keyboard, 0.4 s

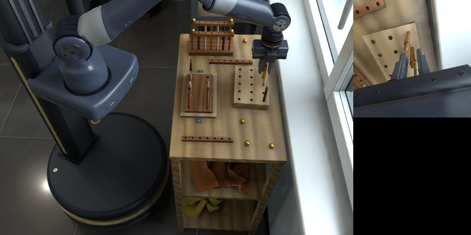R 277 918 885, 0 100 0, 100 0 -6, 22. Base. Camera 992, -3 80 60, 100 4 0

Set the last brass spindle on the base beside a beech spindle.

> f2 x22
